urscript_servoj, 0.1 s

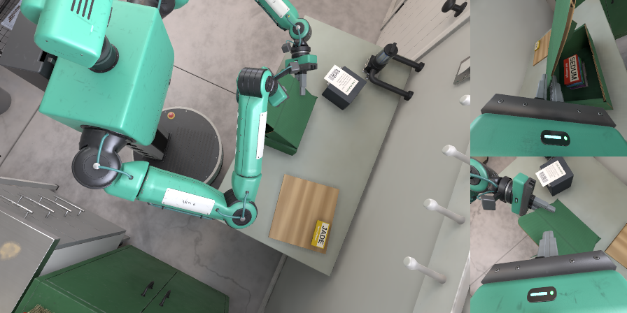R joints 67 6 -61 114 -132 100 44, 505 122 243, 42 38 -83, 69 -73 2, 0. L joints 47 60 -59 105 -53 39 -121, 583 180 138, 24 -90 -36, -62 14 -77, 7. Torso joints 673. Base. Camera 433 -272 1046, -4 18 -98, 98 21 0
servoj([1.1667, 0.1060, -1.0706, 1.9932, -2.2962, 1.7411, 0.7699]) # right
rq_move(255) # right
servoj([0.8170, 1.0469, -1.0222, 1.8361, -0.9226, 0.6886, -2.1205]) # left
rq_move(239) # left
set_torso([0.673])
set_base([0.000, 0.000, 0.0000])

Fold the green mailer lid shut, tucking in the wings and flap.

servoj([1.1534, 0.0810, -1.1019, 1.9672, -2.3288, 1.7127, 0.7748]) # right
servoj([0.8144, 1.0457, -1.0204, 1.8350, -0.9187, 0.6874, -2.1246]) # left
rq_move(255) # left
set_base([0.000, 0.000, 0.0007])
